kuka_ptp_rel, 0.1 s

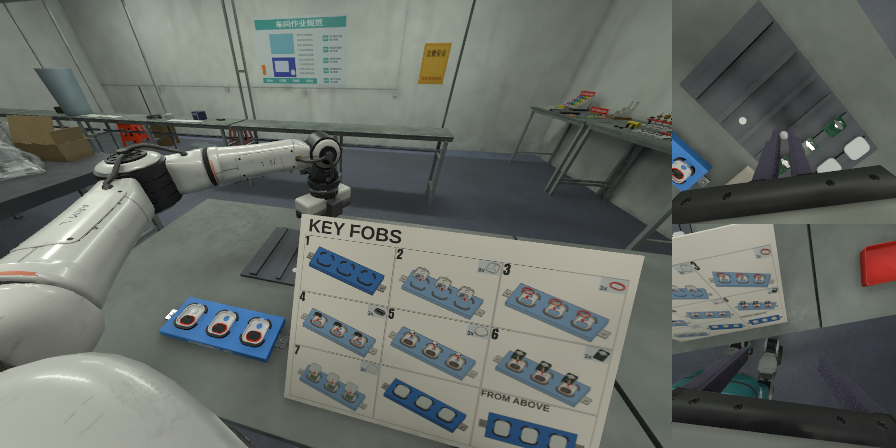R joints 130 51 -88 119 -50 106 -106, 301 -200 1072, 0 0 -100, 0 -100 0, 128. L joints 95 51 -92 88 -87 92 112, 513 306 874, 0 0 -100, 97 -25 0, 14. Torso joints 277. Base. Camera 145 46 1264, 70 44 -57, 53 -85 0

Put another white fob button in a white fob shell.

L: PTP_REL {A1 0.24, A2 4.01, A3 0.43, A4 6.02, A5 0.25, A6 0.49, A7 2.04}
L: GRIP(13.5)
